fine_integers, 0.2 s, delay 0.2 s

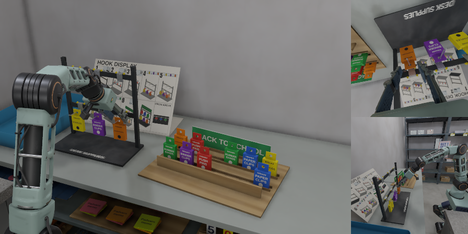R 640 170 158, 65 4 -76, -7 100 0, 52. Base. Camera -437 -622 780, 81 41 -43, 45 -89 -1
63987,17004,15770,-787,24275,326,5158,0,0,0

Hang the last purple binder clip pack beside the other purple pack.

62724,11528,17897,-506,24195,235,5159,1,-21,-4
